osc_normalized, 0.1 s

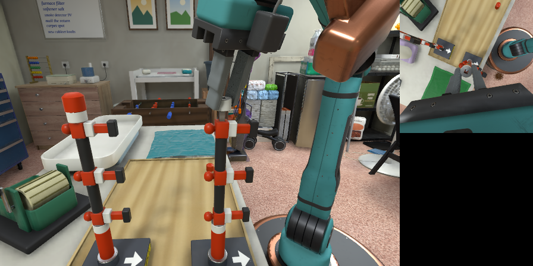R 479 229 359, 14 -29 -95, -89 -45 0, 25. Camera 572 512 417, -19 -92 -35, -98 20 -1

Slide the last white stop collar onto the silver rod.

[0.000, 0.000, -0.014, 0.000, 0.000, 0.000, 0.69]
